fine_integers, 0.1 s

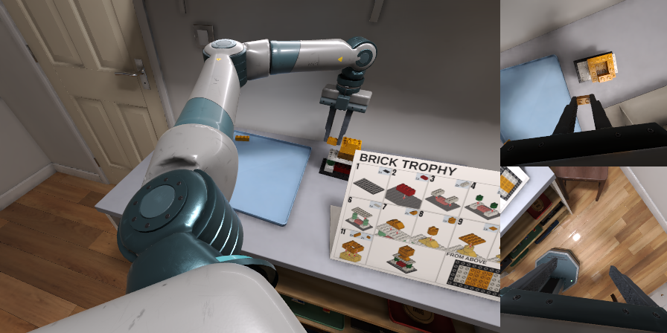R 441 -279 246, 0 0 -100, 0 -100 0, 128. L 573 543 174, -1 -1 -100, 62 -79 0, 30. Base. Head 68 41. Camera 86 79 590, 28 70 -66, 93 -38 0
44072,-27918,24640,31406,-2,-25,12800,57278,54346,17421,29614,10274,-187,3040,0,0,0,11823,7175

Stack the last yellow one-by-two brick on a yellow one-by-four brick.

44094,-27927,24623,31420,-3,-19,12800,63534,55129,19276,29549,10833,-25,1,-13,5,-1,11815,7174
